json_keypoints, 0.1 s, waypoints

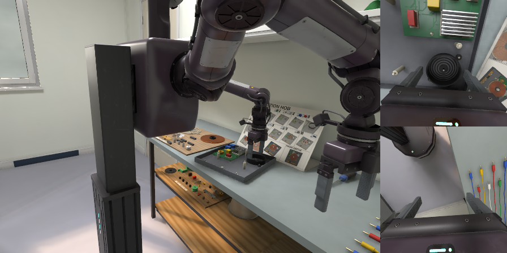R 201 -521 212, 0 0 -100, 97 -25 0, 110. L 571 -18 50, 0 0 -100, 98 17 0, 99. Base. Camera -280 -662 466, 55 79 -27, 82 -57 2
{"right": {"points": [201.2, -520.9, 332.3, 138.4, -505.0, 212.2, 264.3, -537.4, 212.4]}, "left": {"points": [571.4, -18.2, 169.6, 630.2, -7.7, 49.6, 512.7, -28.5, 49.5]}, "base": [0.0, 0.0, 0.000]}

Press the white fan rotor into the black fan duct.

{"right": {"points": [200.2, -520.4, 333.0, 138.3, -503.8, 212.5, 264.3, -535.8, 213.6]}, "left": {"points": [558.8, 35.2, 179.3, 617.7, 45.8, 59.4, 500.3, 24.6, 59.2]}, "base": [0.0, 0.2, 0.000]}
